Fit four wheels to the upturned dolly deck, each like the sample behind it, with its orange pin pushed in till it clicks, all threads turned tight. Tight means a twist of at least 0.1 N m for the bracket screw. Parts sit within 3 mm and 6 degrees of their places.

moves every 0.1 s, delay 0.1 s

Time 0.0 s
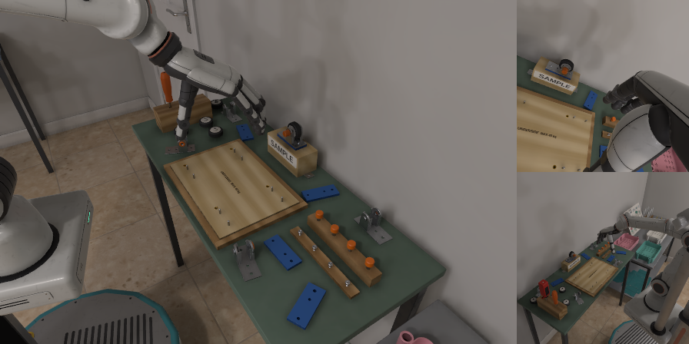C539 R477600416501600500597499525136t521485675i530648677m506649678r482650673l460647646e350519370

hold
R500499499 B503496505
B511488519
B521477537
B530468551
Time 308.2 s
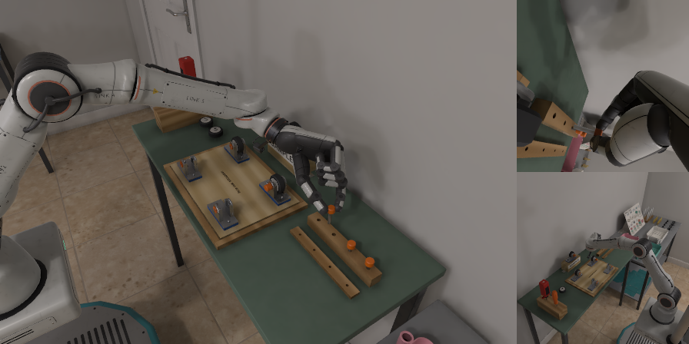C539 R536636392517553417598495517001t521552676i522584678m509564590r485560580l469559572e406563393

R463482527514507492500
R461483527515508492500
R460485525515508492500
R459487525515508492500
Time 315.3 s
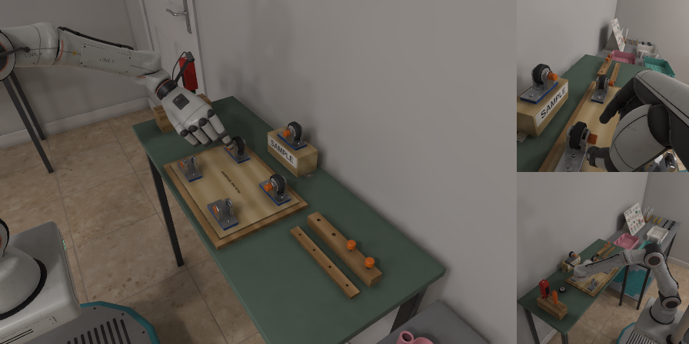C539 R471640465548587510546485412030t520531676i521604678m509562598r486558587l469556579e374551403

R480491502509517513500m499500506r500500503l501500502
R479499506510520515500i500499500r500500503l501500502
R481505509510521516500r500500503l501500502
R484508511511521516500r500499502l500500502
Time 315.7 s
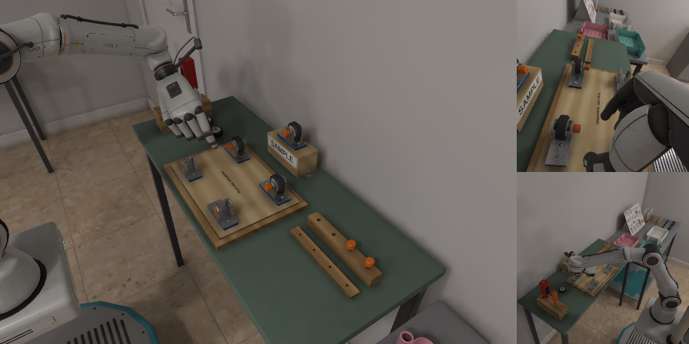C539 R462637467533594511522504402040t521524676i521609678m508562605r486558592l470556582e376552405

R487508512511521516500
R489508513511521517500l501499501
R492508514511521517500l501499501
R494507514511521516500
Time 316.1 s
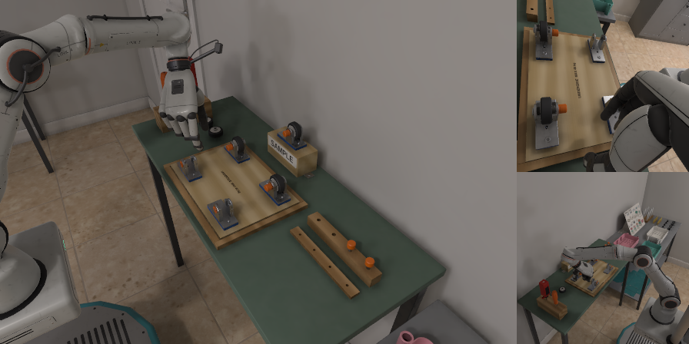C539 R455641473514597518487520403040t521524676i521609678m508562605r486557593l470556584e384559411

R496506515512521516500
R499505516512521516500
R502505517512521516500
R504505517512521516500
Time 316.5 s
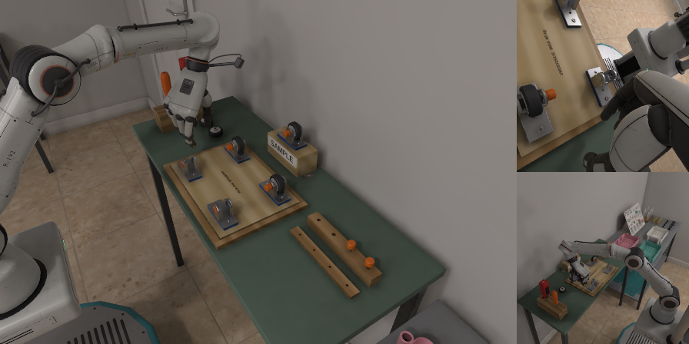C539 R453644481499595531451526417040t521524676i521609678m508562605r486557594l470555585e395567414

R505504517512521516500
R507504517512521516500
R508504517512521515500
R510504518512521515500
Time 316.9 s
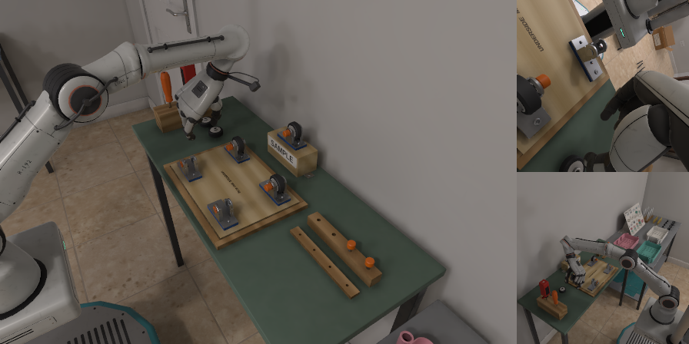C539 R455645490489588546422521441040t521524676i521609678m508562605r486557594l470555585e406577415

R511503519512521515500
R512504519512521515500
R512503519512519513500
R511503516510515510500
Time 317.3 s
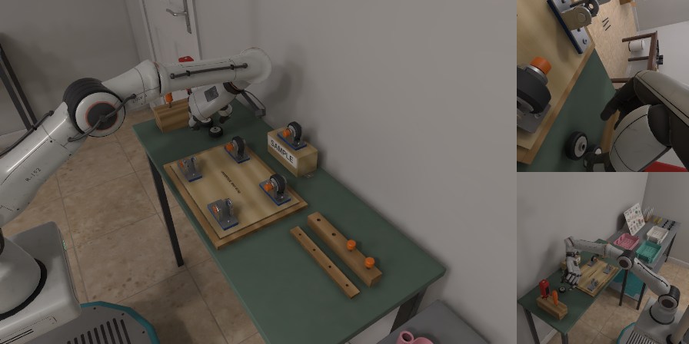C539 R459647500487577562405507471040t521524676i521609678m508562605r486557594l470555585e414585412

R508502511507510507500
R505500505504506503500
hold
R500499499501501500500
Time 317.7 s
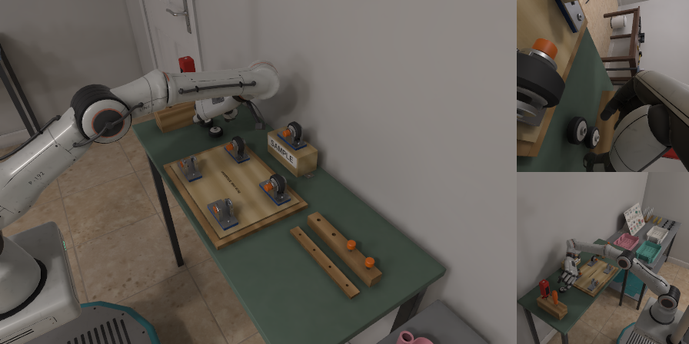C539 R462647505488571569401500483040t521524676i521609678m508562605r486557593l470555585e417588411

hold
R500501499
R499508499
R499516499501500500500
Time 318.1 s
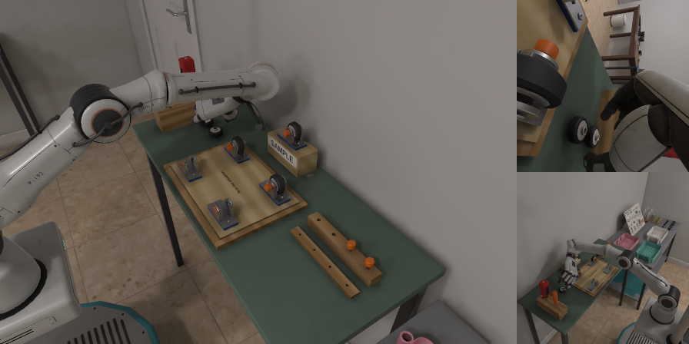C539 R462648505489571570401500484040t521524676i521609678m508562605r486557593l470555585e417587410

R499520500
R499519499
R499515499
R500509499
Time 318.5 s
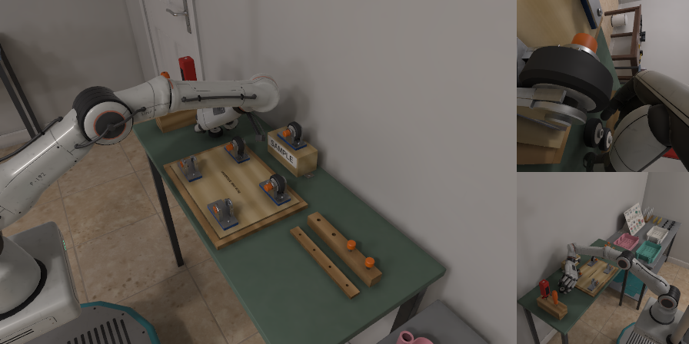C539 R461656505488570570401500484040t521524676i521609678m508562605r486557593l470555585e418589411

R500504498
hold
R499499499
hold
hold
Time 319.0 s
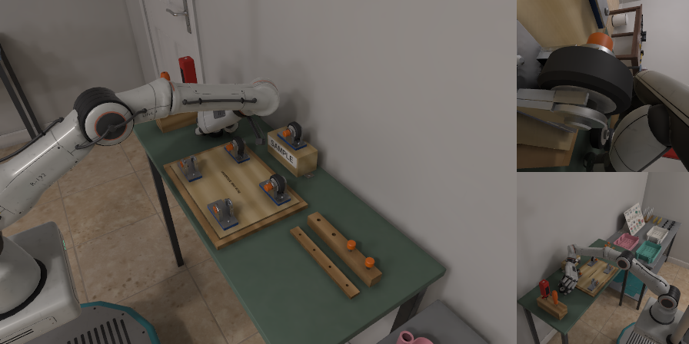C539 R462658505489570570401500484040t521524676i521609678m508562605r486557593l470555585e418589411

hold
Rt500506500i500495500
hold
Rt500505500i500495500
Rt500504500i500496500
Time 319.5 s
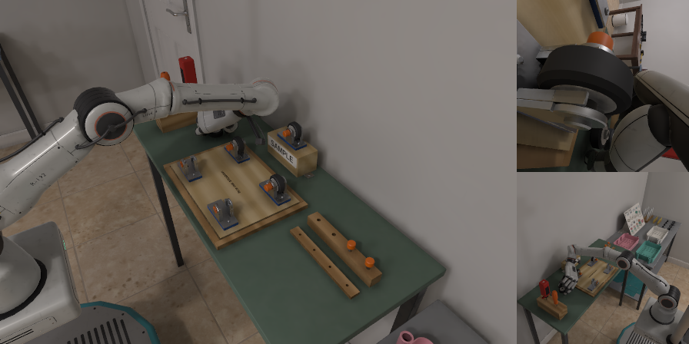C539 R462658505489570570401500484033t521529676i522605678m508562605r486557593l470555585e418589411

Rt500504500i499496500
Rt500504500i499496500
Rt500504500i499495500
Rt500499500i500499500
